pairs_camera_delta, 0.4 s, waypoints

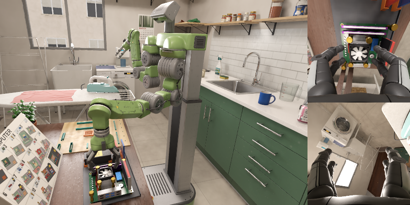R -278 -461 1685, -47 34 81, -56 60 -58, 126, tips 18 -74 147, 18 74 147, -18 74 147, -18 -74 147. L -210 264 776, -3 94 34, 93 -9 35, 70, tips 19 43 147, 18 -43 146, -18 -43 146, -18 43 146. Base. Camera 1381, 4 -94 -34

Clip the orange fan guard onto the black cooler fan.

R: position x=+0 y=+0 z=+1 rotation rx=-0.1 ry=+0.0 rz=-0.1 thumb thumb_x=+0 thumb_y=+0 thumb_z=+0 middle middle_x=+0 middle_y=+0 middle_z=+0 ring ring_x=+0 ring_y=+0 ring_z=+0 | L: position x=-73 y=-64 z=+133 rotation rx=+0.2 ry=+2.3 rz=+1.3 grip=+1 thumb thumb_x=-1 thumb_y=+1 thumb_z=+0 index index_x=+0 index_y=+0 index_z=+0 middle middle_x=+0 middle_y=+0 middle_z=+0 ring ring_x=+0 ring_y=+1 ring_z=+0 | base forward=+0 left=+0 turn_left=+0.0
